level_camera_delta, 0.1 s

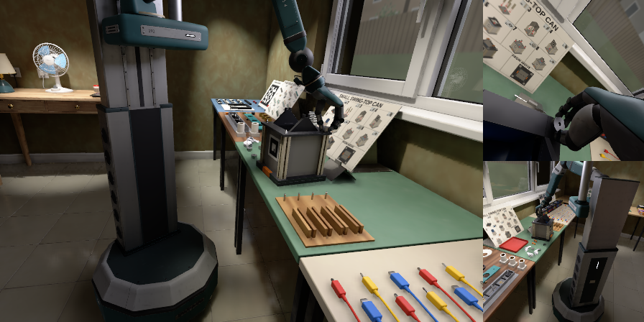R 298 193 843, 0 100 -7, 100 0 -7, 13, tips 10 32 123, 25 63 125, 6 57 122. Base. Camera 1095, 2 36 93, 100 -5 0

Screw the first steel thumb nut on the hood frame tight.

R501499500520529496487t510516495i498492498m500500501 B500500500
